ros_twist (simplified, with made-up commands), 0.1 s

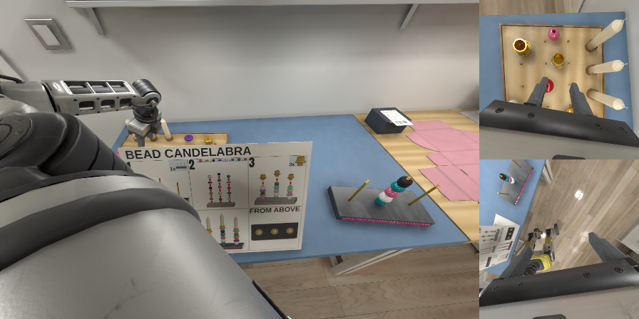R 346 -312 524, 0 0 -100, 0 -100 0, 110. L 201 638 97, -21 37 -91, 86 51 0, 44. Base. Head 44 48. Camera 97 55 519, 48 47 -74, 70 -72 0

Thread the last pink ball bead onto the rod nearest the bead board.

right_twist: {linear: {x: 0.000, y: 0.000, z: 0.000}, angular: {x: 0.00, y: 0.00, z: 0.00}}
right_gripper: {position: 0.110}
left_twist: {linear: {x: -0.164, y: 0.168, z: -0.036}, angular: {x: -0.01, y: 0.01, z: 0.03}}
left_gripper: {position: 0.044}
cmd_vel: {linear: {x: 0.000, y: 0.000}, angular: {z: 0.00}}
head: {pan: 0.00, tilt: 0.00}
